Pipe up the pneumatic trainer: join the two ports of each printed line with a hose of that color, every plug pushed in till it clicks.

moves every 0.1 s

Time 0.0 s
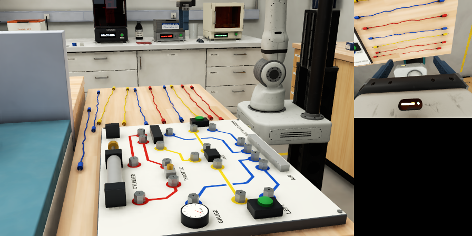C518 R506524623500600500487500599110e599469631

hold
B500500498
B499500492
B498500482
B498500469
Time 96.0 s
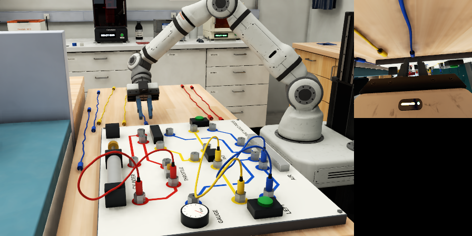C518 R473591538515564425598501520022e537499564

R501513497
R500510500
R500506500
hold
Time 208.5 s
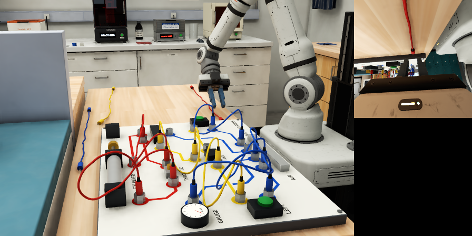C518 R537587555513564425598501518022e577476568

R505516477
R504517482
R502516491
R500513497
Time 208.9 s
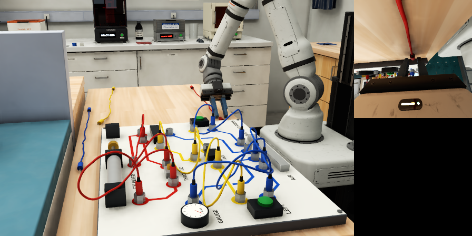C518 R538594549513564424598501518022e573477567

R500510499
R500506500
hold
R500502501
R500502501501500500478
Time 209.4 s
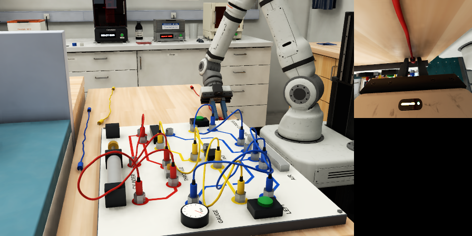C518 R538596548513564424598501518022e571478569

hold
hold
hold
R499502500
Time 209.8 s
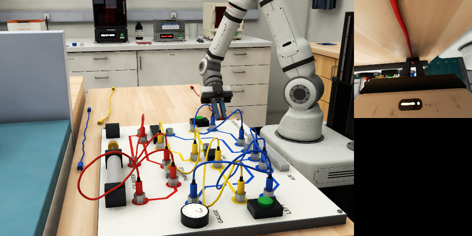C518 R538596549513564424598501518012e571478569

hold
hold
hold
hold
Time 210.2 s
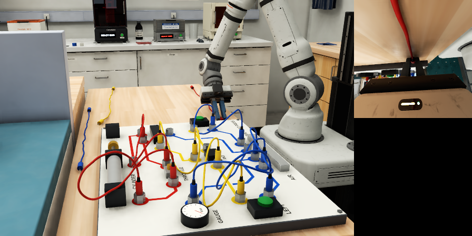C518 R538596549513564424598501518012e571478569

hold
hold
R499498499
R497492498502500501500
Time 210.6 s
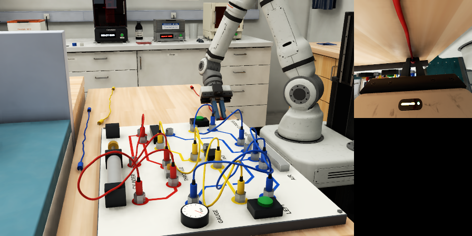C518 R538595548513565425598501518012e571478568

R495480496504498504500
R492471493507495506500
R485466488510493509500
R478464484513491511500
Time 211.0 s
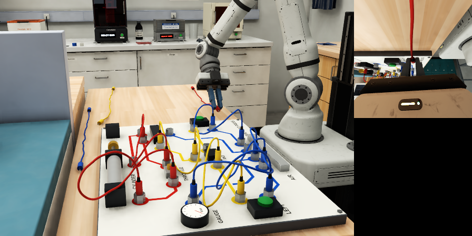C518 R533583544511575435596508526012e583473558

R473466479516490513500
R469470475517489515500
R465475472517488516500
R462478471517488515500
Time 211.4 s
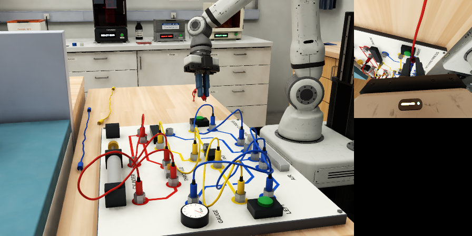C518 R519570533503591458587519546012e596470549

R460481470517489515500
R459483469516489515500
R460483468516489515500
R459483468516489514500
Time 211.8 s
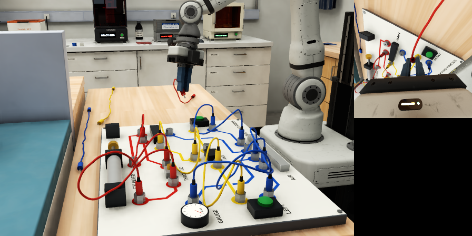C518 R502562520487597481573522565012e595470545

R459483468516489514500
R459485469517489515500
R462490471518488516500
R465498474518487516500
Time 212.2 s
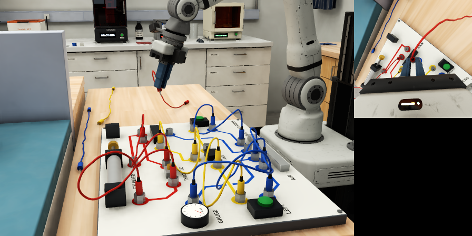C518 R485557507468595502556517581012e586472539

R470510480518488516500
R476521485518488516500
R483530491516489514500
R489535496514490512500
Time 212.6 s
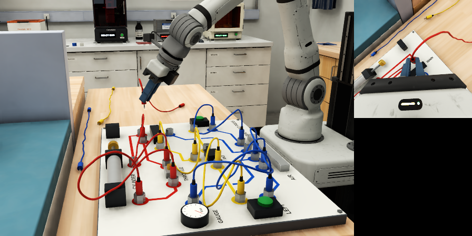C518 R475567501447583517539506592012e579474532

R493534500510493508500
R495527501506495506500
R497518502504498503500
R499510502502499501500
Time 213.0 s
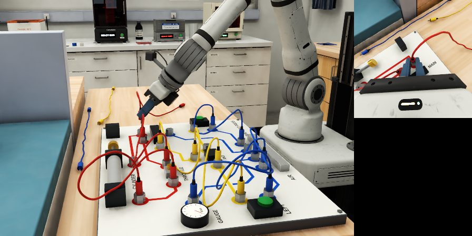C518 R473577501440577521533500594012e573477527

hold
R500501501
hold
hold
hold
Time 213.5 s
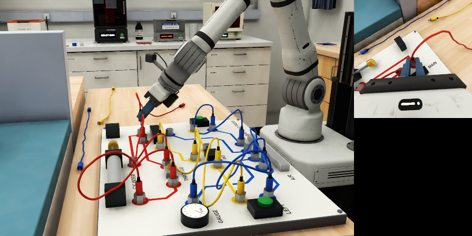C518 R473578501439577521532500595012e573477527

R500503500
R500506500
R500507501
R500506501
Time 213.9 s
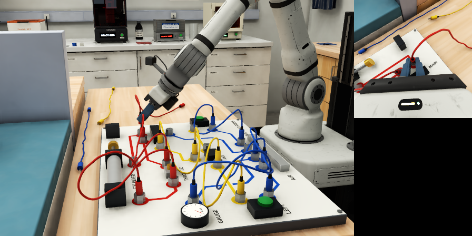C518 R473580501439577521532500595012e572478526

R500506500
R500506500
R500505500
R500503500
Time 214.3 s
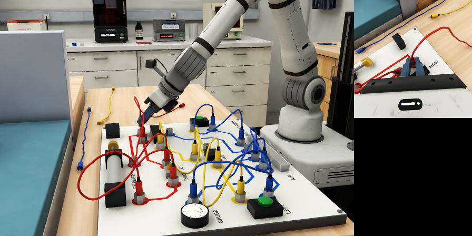C518 R473582501439577521532500595012e571478526

R500503500
hold
hold
R500506500
R500510500
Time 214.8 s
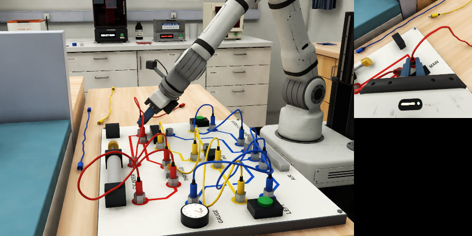C518 R473582501439576521532500595012e570478525

R500513500
R500515500
R500517500
R499516501
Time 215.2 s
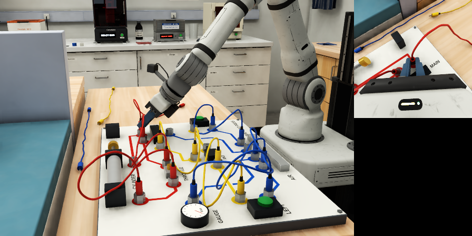C518 R473584501437575521532500595012e569479524

hold
R500513501
R500510501
R500506501
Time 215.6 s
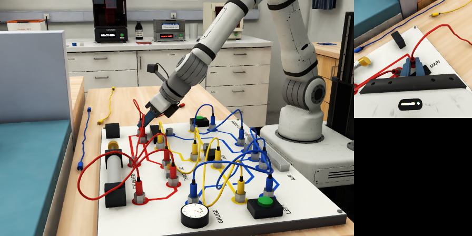C518 R473584501437575521532500595012e569479524

R500502501
R500498501
hold
hold
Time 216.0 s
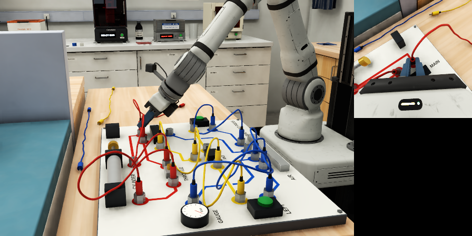C518 R473584501439577521532500595012e569479525

hold
R500498501500500500510
R500499501
hold
hold
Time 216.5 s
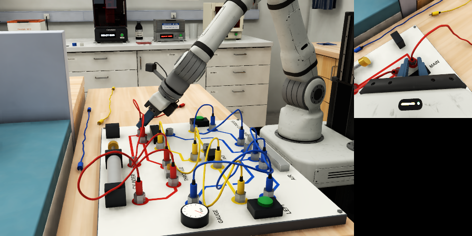C518 R473584502439577521532500595022e569479525

R502498499
R506493497
R512484496501499499500
R515475495502498497500
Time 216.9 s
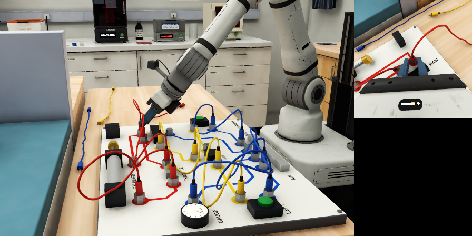C518 R476581500440577521532499595022e572477526

R515465497503496494500
R513458499504493492500
R511457505506489488500
R509461512509487484500
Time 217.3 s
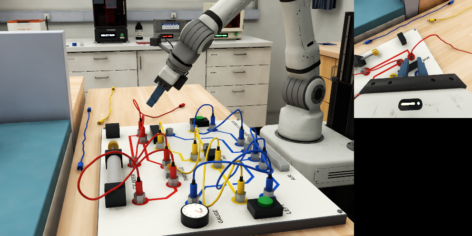C518 R482564501447583520521490597022e582473532

R507471521510485481500
R508481527511483480500
R509492534512482479500
R510501539512482478500
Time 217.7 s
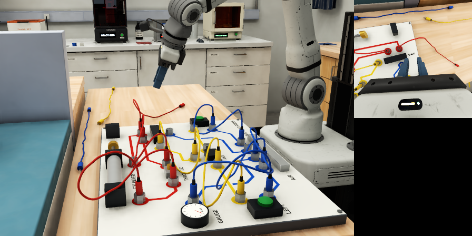C518 R485555512467592524492472596022e583472536

R511509543512482478500
R512514546512481478500
R512516548512481478500
R512517550513482478500
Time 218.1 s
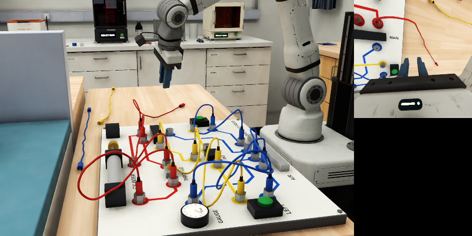C518 R490560531490594534457465583022e579474538

R512518551513482479500
R511519551512482479500
R511518551512482478500
R511518551512482478500
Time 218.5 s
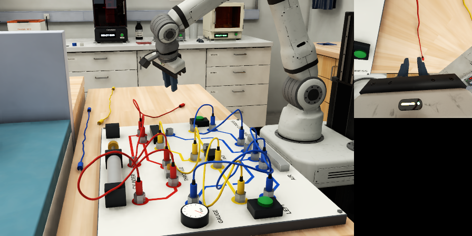C518 R495568553508586550427472562022e571476540

R510518551512482479500
R510518551512482480500
R508519547511483481500
R507519541510485484500
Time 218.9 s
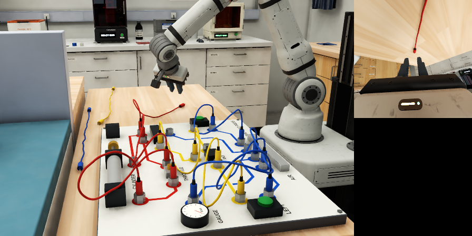C518 R499576574518573566408489537022e563479543

R506518533507489488500
R505516524505493492500
R502512514503496496500
R500508507
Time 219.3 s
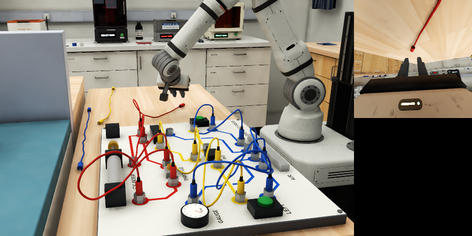C518 R501583585519565574403500525022e558482545

R501503503501499500500
R501501501
R500500499500500500500
hold
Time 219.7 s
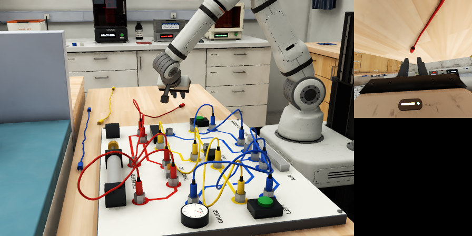C518 R502584586519564574403500524022e557482545

hold
hold
R501502504500503500500
R502505508500507500500
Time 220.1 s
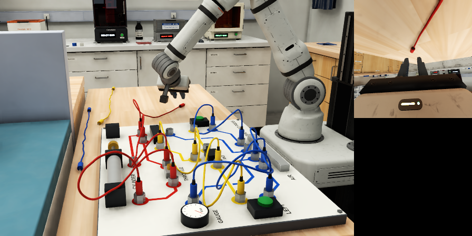C518 R502585587521564574404500528022e557482545

R504508513500512500500
R505510515500515500500
R505513515500515500500
R504514512500512500500
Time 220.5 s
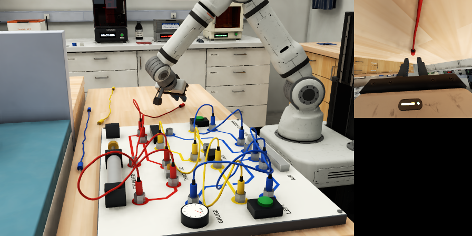C518 R504590593536564568412500547022e550487549

R503514507500508500500
R502513504
R500511501500501500500
R500509500
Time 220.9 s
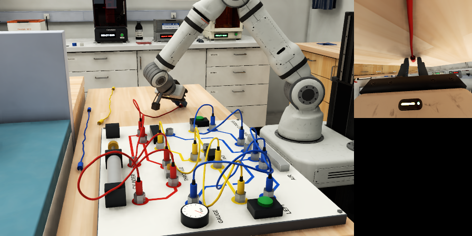C518 R504595594539564566414500551022e545490551

R500505500
hold
R500502500500500500478
hold
hold
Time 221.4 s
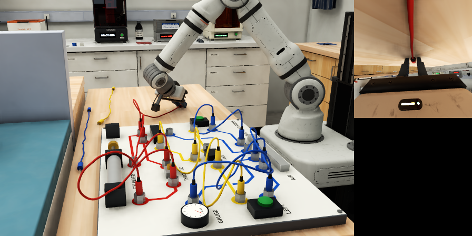C518 R504595594540564566414500552015e544491551

hold
hold
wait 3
R499497500
R498491497499500502500
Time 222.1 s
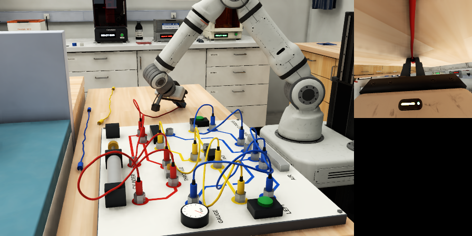C518 R504595594540564566414500552012e545491551

R498482490499502503500
R498474483498503505500
R496470473497505508500
R494468464496507510500
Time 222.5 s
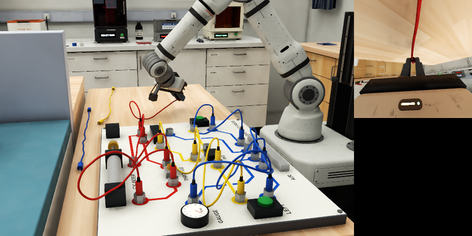C518 R503585587537569562417495555012e552485549

R493470457496509512500
R492472453495509513500
R492474451495509513500
R491475450495509513500
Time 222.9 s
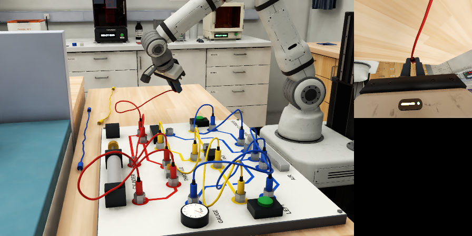C518 R500573567530579553426484566012e562480543

R490475450495509513500
R491475450494509513500
R491475450494510513500
R490475450495509513500
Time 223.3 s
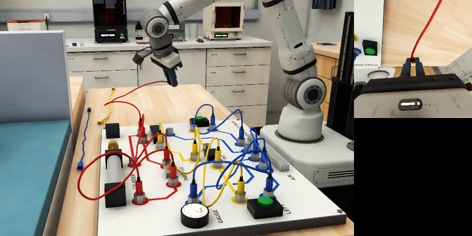C518 R496562546520588543440476577012e568477539

R490475450495509513500
R491475450495509513500
R490475451495509514500
R490475451495509514500
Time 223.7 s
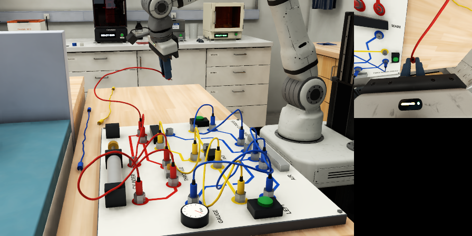C518 R491551524507593535456471585012e572476534

R490474450494509513500
R490474450495509513500
R490476450495509513500
R490476450495509513500
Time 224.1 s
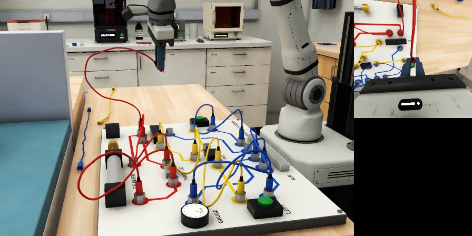C518 R487540503493596528474471592012e573477529

R489477450495508514500
R489480449495508514500
R490484448495509514500
R489489447494509514500
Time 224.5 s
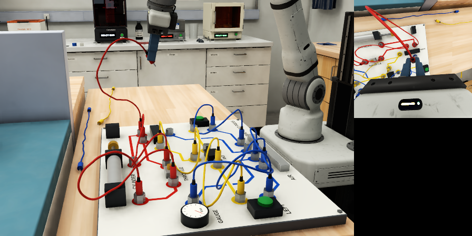C518 R483531481477595523492474596012e571479521

R489497448494509514500
R490505450494509514500
R490517456495510515500
R491528463495510515500
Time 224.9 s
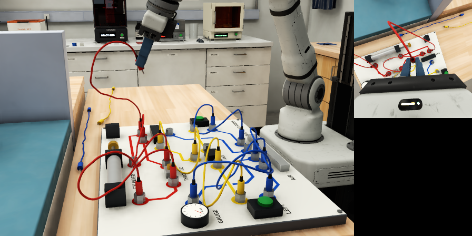C518 R479532461463591520509482598012e569484511

R493539473494509515500
R496546483495508514500
R498550491496507511500
R498552495496506509500
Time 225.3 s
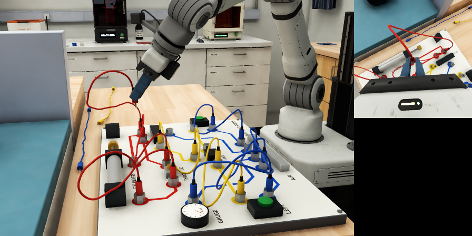C518 R476552450446582520526493596012e569486506

R497550499497505507500
R497545501498504506500
R497537501498502504500
R497528501499501502500
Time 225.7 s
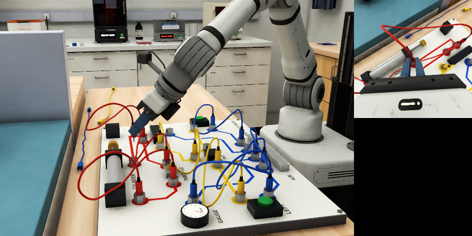C518 R474572450440577521532499595012e566490502

R498518502499501501500
R499510501
R500504501
hold
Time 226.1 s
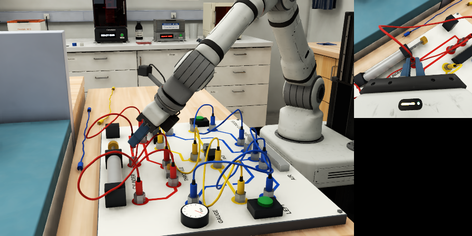C518 R474577451439577521533500595012e565491500

hold
hold
hold
R497499506
R494499511
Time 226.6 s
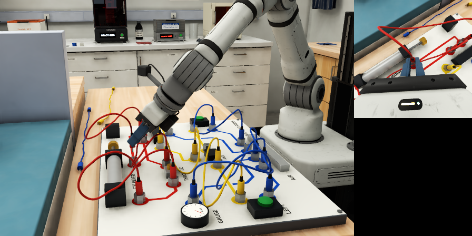C518 R473577452440577521533500595012e565491501

R495506512
R499514509
R507513506
R513506504
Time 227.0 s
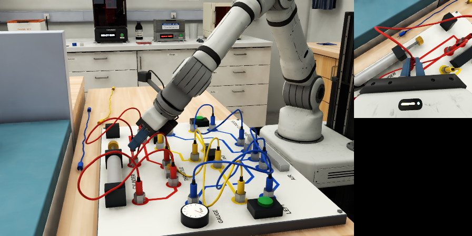C518 R474581456440577521533500595012e564491502

R517501503
R516501503
R510505502
R503507501
